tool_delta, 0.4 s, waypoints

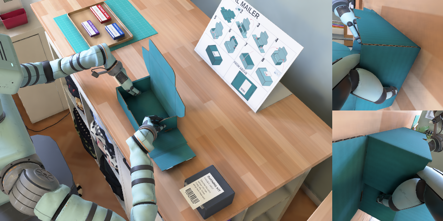R -10 1066 802, 73 52 45, -54 2 84, 0, tips 15 35 104, 17 45 105, 4 43 105. L -120 1087 983, 45 84 29, -52 -2 85, 4, tips 12 -33 103, 17 -49 104, 3 -50 105. Base. Camera 1108, 0 78 63, 100 0 0

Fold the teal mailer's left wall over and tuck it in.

R502496505495497497500t502524488i499483492m500487492 L507497497498499496496t504479490i500515494m500509496 B500500500
